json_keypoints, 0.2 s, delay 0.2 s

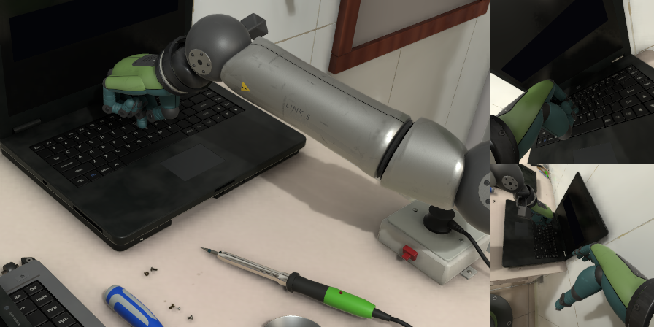R 391 0 220, 0 0 -100, 93 36 0, 96, tips 15 -12 123, 21 106 124, 4 106 125, -13 107 122, -28 104 102. L 539 214 47, 15 -12 -98, -91 36 -18, 0, tips 21 -44 80, 18 -47 124, 6 -43 75, -10 -40 66, -22 -39 60. Camera 240 998 595, 15 -80 -59, -96 -25 9
{"right": {"points": [390.7, 0.1, 340.4, 336.6, -21.0, 220.4, 444.7, 21.2, 220.4], "thumb": [14.9, -12.0, 123.1], "index": [21.1, 105.6, 124.2], "middle": [3.9, 106.3, 125.3], "ring": [-12.6, 106.7, 121.6], "little": [-28.2, 104.3, 102.2]}, "left": {"points": [521.6, 229.0, 164.8, 530.2, 218.1, 45.2, 548.5, 210.8, 48.9], "thumb": [21.1, -44.2, 80.2], "index": [17.7, -46.6, 124.1], "middle": [5.9, -43.4, 74.6], "ring": [-9.9, -40.1, 66.2], "little": [-22.3, -38.6, 60.1]}}

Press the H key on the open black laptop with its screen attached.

{"right": {"points": [390.7, 0.2, 340.5, 336.6, -20.9, 220.5, 444.7, 21.3, 220.5]}, "left": {"points": [522.6, 229.1, 151.8, 531.3, 218.2, 32.2, 549.6, 210.9, 35.9], "thumb": [21.5, -44.8, 80.6], "index": [17.5, -47.7, 125.0], "middle": [6.0, -43.5, 74.7], "ring": [-9.9, -40.2, 66.5], "little": [-22.7, -38.8, 60.9]}}
